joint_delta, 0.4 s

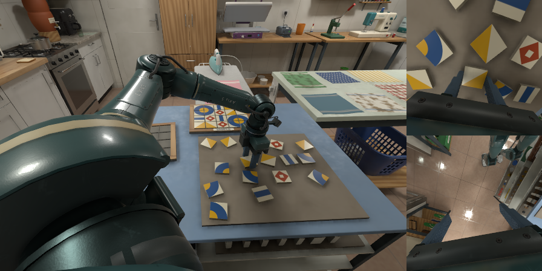R joints 13 116 13 116 -55 101 -150, 300 -375 1241, 0 0 -100, 0 100 0, 110. L joints 95 58 -114 89 -87 70 8, 481 361 936, -1 1 -100, -37 -93 0, 48. Torso joints 466. Base. Head 55 38. Camera 79 71 1407, 45 65 -61, 82 -57 0

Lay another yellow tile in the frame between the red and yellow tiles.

R501499499500500500500500 L515512505513502518500492 B500500500 E500500
